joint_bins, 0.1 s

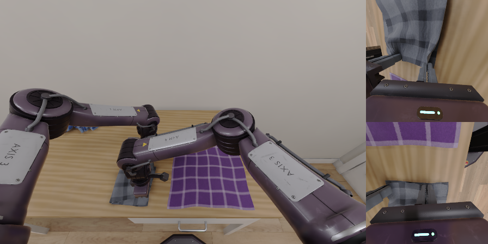R joints 84 -17 -111 77 -68 -3 92, 352 158 845, 1 3 -100, -100 -4 -1, 4. L joints 95 19 -128 77 -66 29 57, 457 154 849, -35 0 -94, 93 1 -35, 3. Torso joints 765. Base. Head 0 45. Camera 138 2 1478, 70 0 -71, 0 -100 0

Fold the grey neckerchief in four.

127 128 128 128 128 129 128 43 128 127 128 127 128 128 128 9 128 128 128 128 128 128
